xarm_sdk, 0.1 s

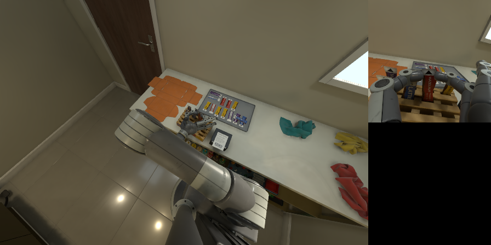R 466 279 970, 98 -21 -1, -21 -96 17, 23, tips 0 -26 158, 30 113 166, 0 20 160, -30 113 166. Base. Camera 1 185 1659, 45 21 -87, 41 -91 0
arm.set_servo_cartesian([466.3, 279.0, 970.2, 94.0, -80.4, 73.9])
arm.set_gripper_position(128)
arm.move_thumb(0.0, -26.0, 157.8)
arm.move_index(30.3, 113.1, 166.3)
arm.move_middle(0.0, 20.3, 159.9)
arm.move_ring(-30.3, 113.3, 166.1)
base.move(0.0, 0.0, 0.0)

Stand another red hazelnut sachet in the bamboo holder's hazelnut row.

arm.set_servo_cartesian([465.4, 276.6, 962.3, 95.3, -83.0, 72.6])
arm.set_gripper_position(44)
arm.move_thumb(0.0, -24.6, 157.3)
arm.move_index(30.3, 113.0, 166.3)
arm.move_middle(0.0, 17.6, 158.9)
arm.move_ring(-30.3, 113.6, 166.0)
base.move(-0.1, 0.0, 0.0)
